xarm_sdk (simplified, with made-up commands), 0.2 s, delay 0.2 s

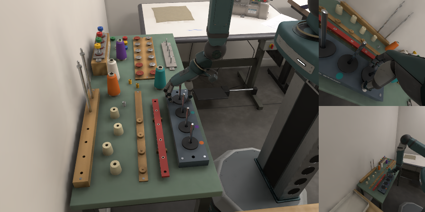R 481 -52 875, -1 2 -100, 98 -19 -2, 54, tips 13 12 126, 24 79 126, 3 82 125. Base. Camera 669 683 1513, -11 -74 -67, -99 14 0
arm.set_servo_cartesian([480.6, -51.8, 875.2, -178.9, -1.2, 79.1])
arm.set_gripper_position(476)
arm.move_thumb(13.4, 11.5, 125.9)
arm.move_index(23.8, 78.7, 125.9)
arm.move_middle(3.1, 81.8, 124.9)
base.move(0.0, 0.0, 0.0)

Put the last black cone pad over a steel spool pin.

arm.set_servo_cartesian([480.7, -52.0, 874.5, -178.7, -1.2, 79.1])
arm.set_gripper_position(661)
arm.move_thumb(15.0, 4.4, 124.7)
arm.move_index(20.9, 90.8, 125.5)
arm.move_middle(4.4, 95.0, 125.8)
base.move(0.2, 0.0, 0.0)
